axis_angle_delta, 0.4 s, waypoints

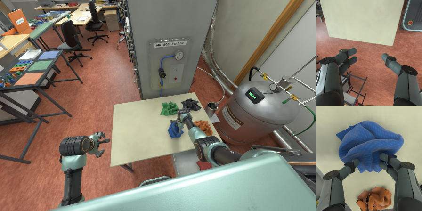R 503 -274 822, 0 0 -100, 98 -18 0, 47, tips 0 -32 146, 12 32 147, -12 32 147. L 398 258 1058, 35 0 -94, -94 0 -35, 58, tips 0 38 146, 12 -37 146, -12 -37 147. Base. Head -12 52. Camera 127 -16 1689, 60 -13 -79, -21 -98 0

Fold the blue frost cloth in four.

right position: -0.1 0.1 0.0; rotation: 0.11 -0.76 0.64 0.6; gripper: 3.5; thumb: 0.0 0.5 0.0; index: 0.0 -0.6 0.0; middle: 0.0 -0.6 0.0
left position: 0.1 0.0 -0.1; gripper: 5.8; thumb: 0.0 0.0 0.0; index: 0.0 0.0 0.0; middle: 0.0 0.0 0.0
base: 0.0 0.0 0.0
head: 0.2 0.0
